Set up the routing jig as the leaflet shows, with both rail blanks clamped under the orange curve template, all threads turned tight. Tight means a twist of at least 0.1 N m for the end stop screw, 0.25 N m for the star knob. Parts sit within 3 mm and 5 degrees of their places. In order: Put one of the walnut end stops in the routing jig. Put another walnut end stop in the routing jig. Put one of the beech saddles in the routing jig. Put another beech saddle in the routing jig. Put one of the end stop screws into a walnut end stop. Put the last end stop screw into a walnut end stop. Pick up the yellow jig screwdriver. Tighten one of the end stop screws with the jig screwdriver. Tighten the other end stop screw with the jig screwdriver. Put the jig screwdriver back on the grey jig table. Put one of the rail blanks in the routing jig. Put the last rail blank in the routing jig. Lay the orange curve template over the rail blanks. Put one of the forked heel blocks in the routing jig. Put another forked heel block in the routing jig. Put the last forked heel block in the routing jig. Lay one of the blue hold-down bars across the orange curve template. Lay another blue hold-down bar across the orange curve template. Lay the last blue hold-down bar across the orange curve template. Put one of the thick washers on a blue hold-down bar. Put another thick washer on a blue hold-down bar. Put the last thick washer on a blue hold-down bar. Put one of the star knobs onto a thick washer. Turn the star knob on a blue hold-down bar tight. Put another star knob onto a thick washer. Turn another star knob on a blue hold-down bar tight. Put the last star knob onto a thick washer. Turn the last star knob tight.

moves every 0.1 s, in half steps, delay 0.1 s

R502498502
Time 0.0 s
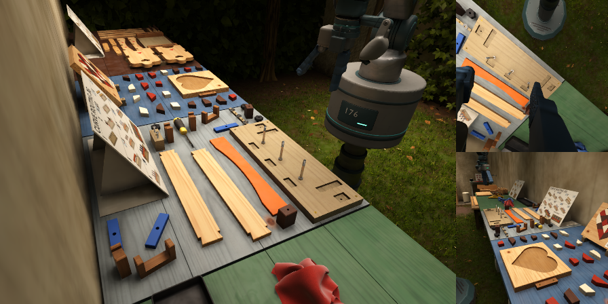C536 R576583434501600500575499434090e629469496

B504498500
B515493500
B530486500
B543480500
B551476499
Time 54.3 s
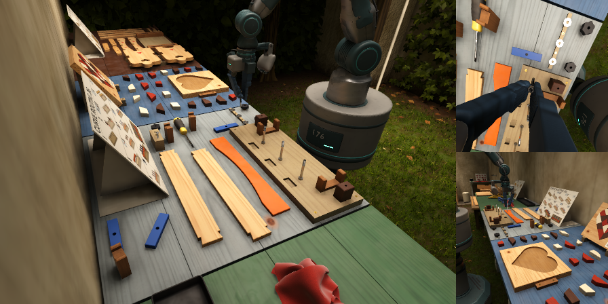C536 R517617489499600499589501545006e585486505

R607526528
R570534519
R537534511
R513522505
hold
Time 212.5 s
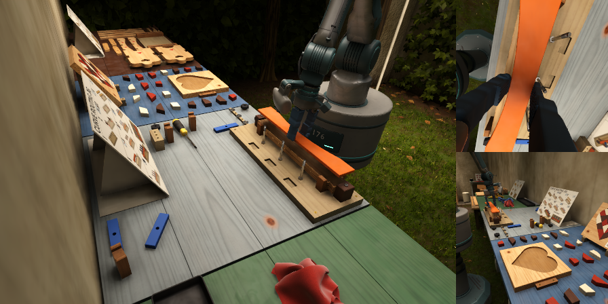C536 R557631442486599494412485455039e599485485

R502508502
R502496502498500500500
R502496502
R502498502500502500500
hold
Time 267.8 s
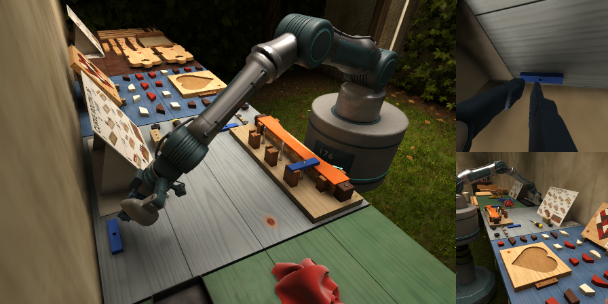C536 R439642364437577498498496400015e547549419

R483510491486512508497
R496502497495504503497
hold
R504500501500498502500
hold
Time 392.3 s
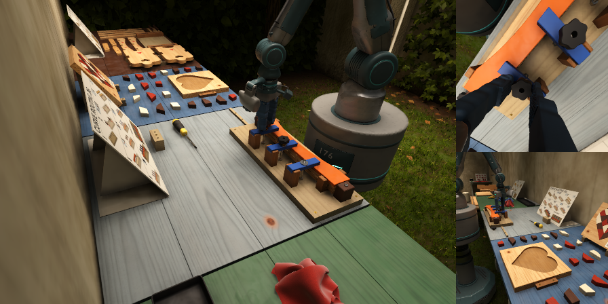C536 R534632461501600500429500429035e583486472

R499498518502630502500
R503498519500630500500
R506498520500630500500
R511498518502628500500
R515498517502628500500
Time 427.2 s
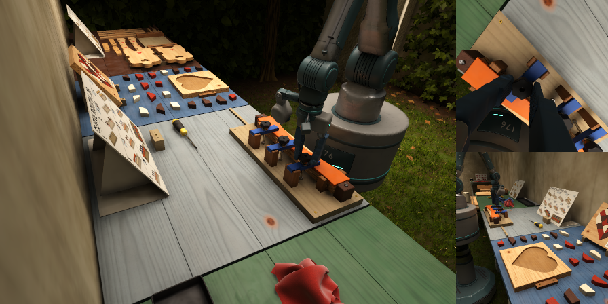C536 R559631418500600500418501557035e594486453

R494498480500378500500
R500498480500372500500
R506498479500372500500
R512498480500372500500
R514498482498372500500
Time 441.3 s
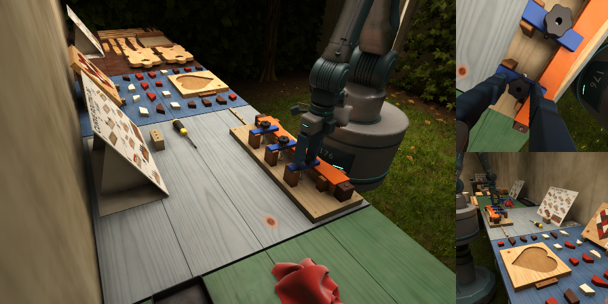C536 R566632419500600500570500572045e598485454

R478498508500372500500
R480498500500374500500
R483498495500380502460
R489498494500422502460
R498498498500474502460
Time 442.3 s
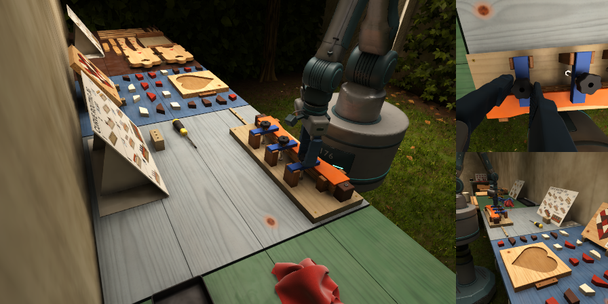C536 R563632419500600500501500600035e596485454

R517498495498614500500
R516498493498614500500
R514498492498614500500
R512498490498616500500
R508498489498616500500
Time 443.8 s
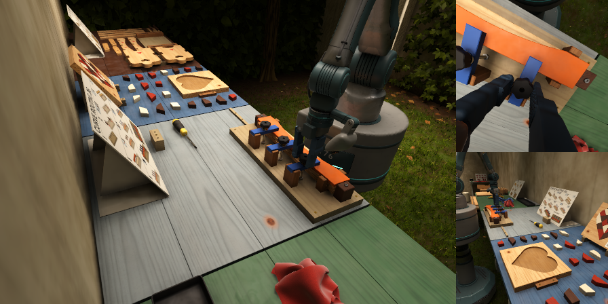C536 R564632411500600500557500418035e596487450

hold
hold
hold
hold
R498496500500540500500
R494496497500574500500
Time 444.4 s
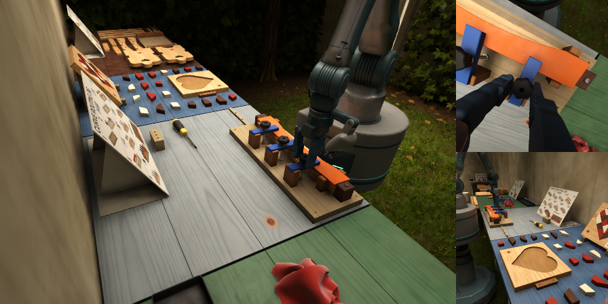C536 R564632411500600500558500419035e596487449

R496494499500564500500
R502494500500530500500
hold
hold
R502498500500500500500
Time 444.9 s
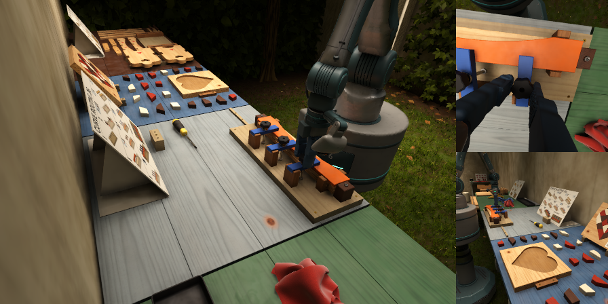C536 R563632410500600500528500404035e596487449

hold
hold
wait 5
R502498500500500500511
hold
hold
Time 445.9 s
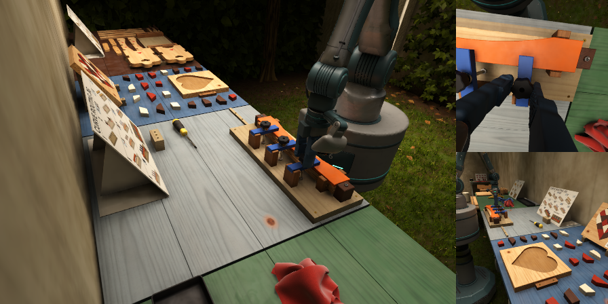C536 R563632410500600500528500404035e595487449

hold
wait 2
R502476500500504500500
R504452499500504500508
R504424501
R504408503500500500523
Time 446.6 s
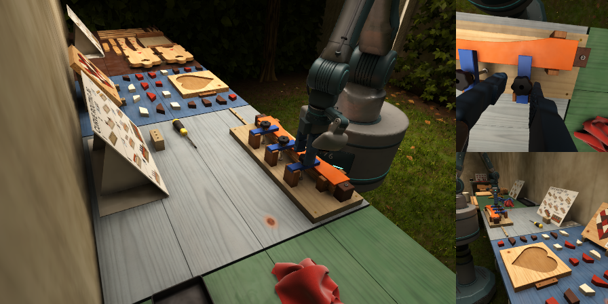C536 R563628410500600500526500403046e598485452

R502396502
R500394502500500500521
R499398504
R499404504500500500508
R502422502
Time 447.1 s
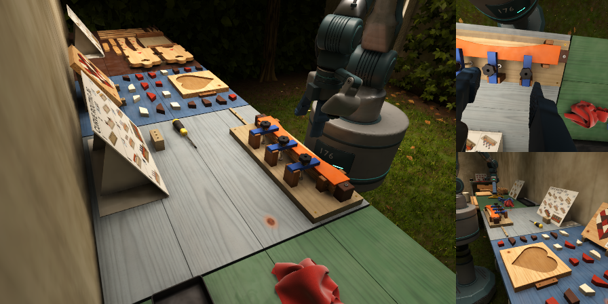C536 R563604410500600500526500403083e611480468

R502444502
R500470502502500498500
hold
hold
hold
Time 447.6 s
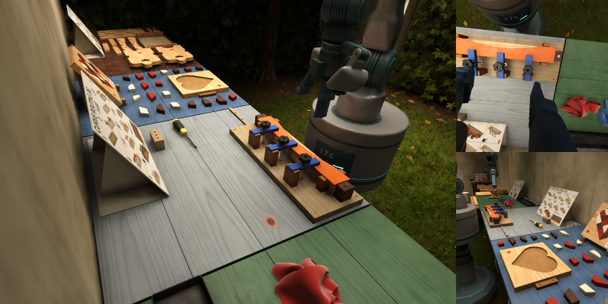C536 R563592411500600500526500403090e616479473

hold
hold
hold
hold
hold
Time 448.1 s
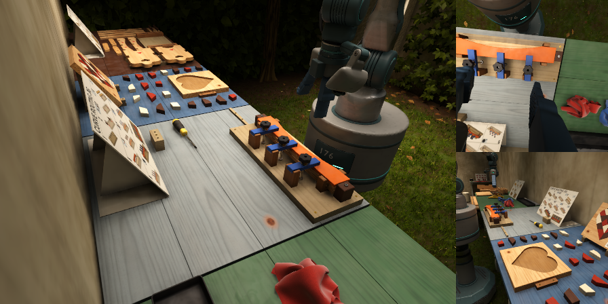C536 R563592411500600500526500403090e616479473

hold
hold
hold
hold
hold
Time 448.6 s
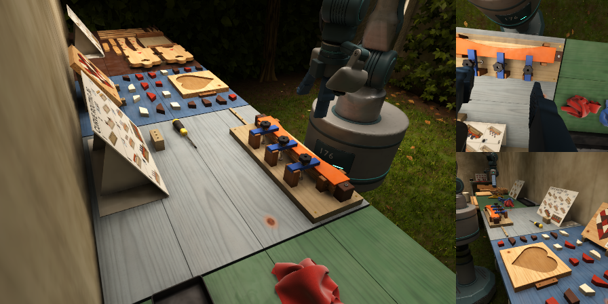C536 R563592411500600500526500403090e616479473

done
